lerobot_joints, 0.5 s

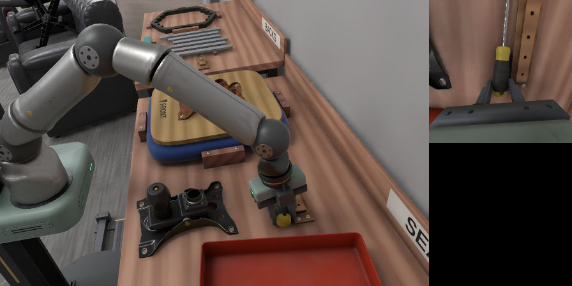R joints 17 49 -10 74 14 52 50, 649 -245 18, 12 2 -99, 98 15 12, 35. Torso joints 396. Base. Camera 492 -770 624, 4 81 -58, 99 -13 -11
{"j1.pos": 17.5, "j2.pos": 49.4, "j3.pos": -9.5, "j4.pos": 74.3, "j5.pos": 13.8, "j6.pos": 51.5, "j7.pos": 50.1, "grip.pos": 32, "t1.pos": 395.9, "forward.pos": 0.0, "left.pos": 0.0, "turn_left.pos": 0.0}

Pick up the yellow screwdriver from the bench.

{"j1.pos": 12.1, "j2.pos": 49.7, "j3.pos": -14.8, "j4.pos": 69.9, "j5.pos": 8.1, "j6.pos": 58.5, "j7.pos": 56.0, "grip.pos": 0, "t1.pos": 396.0, "forward.pos": 0.0, "left.pos": -0.2, "turn_left.pos": 0.0}
